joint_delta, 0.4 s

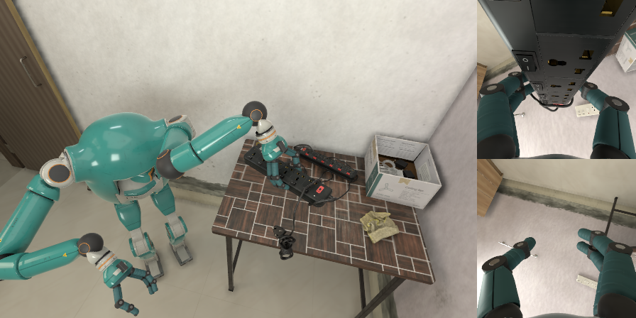R joints 67 62 -39 129 28 -64 -62, 578 -113 106, 77 36 -53, -59 72 -38, 66, tips 0 -42 146, 12 41 147, -12 41 147. L joints 140 2 79 98 97 92 32, 579 420 368, 53 28 -80, -27 95 15, 62, tips 0 39 146, 12 -40 146, -12 -40 146. Torso joints 354. Camera 977 -9 972, -63 37 -68, 51 86 0

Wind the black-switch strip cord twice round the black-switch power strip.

R500500500501500500500501t500500500i500500500m500501500 L523525527498515534526485t500469492i500523495m500527494
